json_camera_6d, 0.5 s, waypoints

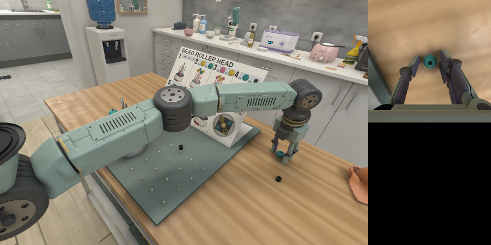R 353 110 665, 9 76 64, 50 52 -69, 43. Base. Camera 470, 6 -82 -57
{"arm": {"position": [0.353, 0.110, 0.665], "rotation": [0.859, -0.385, 0.337, 0.504, 0.518, -0.691], "gripper": 0.043}, "base": [0.000, 0.000, 0.000]}

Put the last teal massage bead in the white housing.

{"arm": {"position": [0.353, 0.110, 0.665], "rotation": [0.859, -0.386, 0.336, 0.503, 0.518, -0.692], "gripper": 0.022}, "base": [0.000, 0.000, 0.000]}
